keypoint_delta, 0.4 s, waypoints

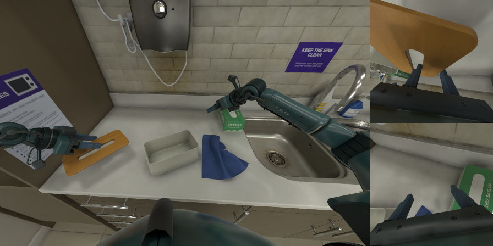R 160 336 522, -38 72 58, 84 -1 55, 93. L -365 382 333, 49 70 51, -72 0 69, 46. Base. Head -9 40. Camera 495, 0 64 76, 100 0 0

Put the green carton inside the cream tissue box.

R537494520531500558584499487 L500500500505499495495499505 B500500500 E501500
